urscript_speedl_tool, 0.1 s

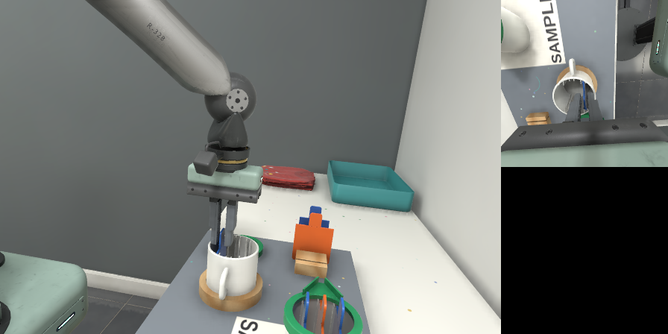R -28 251 501, 0 100 0, -98 0 18, 12. Camera 1200, 2 25 97, 100 -8 0

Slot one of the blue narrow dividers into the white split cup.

speedl(in_tool([0.000, 0.001, 0.006, 0.00, 0.00, 0.00]), a=5)
rq_move(216)
